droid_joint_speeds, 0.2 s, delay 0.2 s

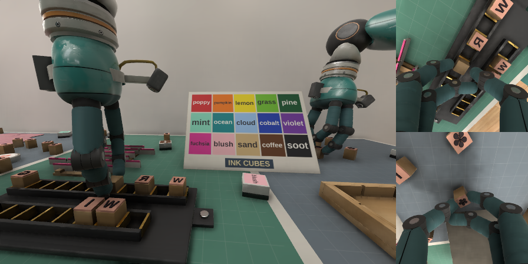R joints 99 74 -62 95 105 -88 -139, 525 -233 32, -13 22 -97, -99 -7 11, 0, tips 0 -14 146, 12 15 147, -12 -11 127. L joints 119 72 -79 142 -84 81 -55, 339 138 36, 1 -1 -100, -88 -47 -1, 6, tips 0 20 145, 12 -19 147, -12 13 126. Torso joints 347. Base. Camera 183 8 123, 98 9 -19, 9 -100 0

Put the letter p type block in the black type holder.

[0.35, 0.03, 0.11, 0.05, 0.22, -0.31, 0.30, 1.00, 0.000, 0.000, 0.000, 0.000, 0.000, 0.000, 0.000, 0.000, 0.000, 0.13, -0.11, 0.12, -0.52, 0.23, 0.21, -0.44, 0.95, 0.000, 0.000, 0.000, 0.000, 0.000, 0.000, 0.000, 0.000, 0.000, 0.004, 0.000, 0.000, 0.00]
